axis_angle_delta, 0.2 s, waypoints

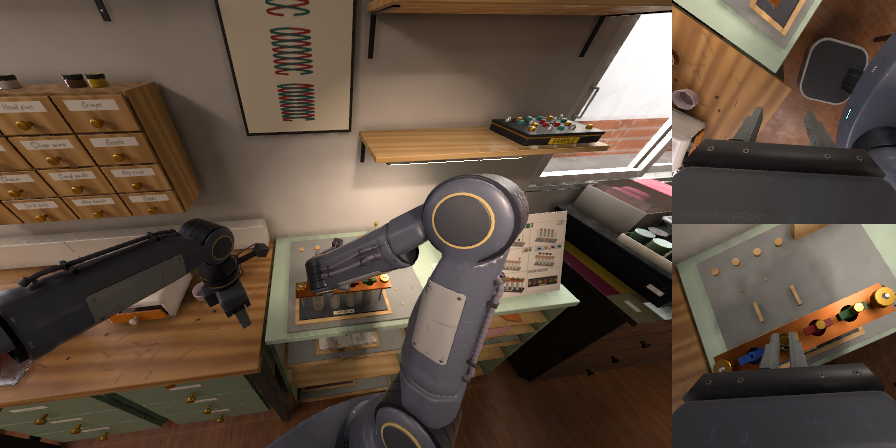R 426 -243 162, 43 -35 -83, -66 -75 -2, 12. L 403 19 244, 0 0 -100, -99 -14 0, 60. Base. Camera 48 -42 737, 68 -37 -63, -48 -88 0

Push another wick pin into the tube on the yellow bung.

right position: 0.0 0.0 0.0; gripper: 2.6
left position: 0.0 0.0 0.0
base: 0.0 0.0 0.0
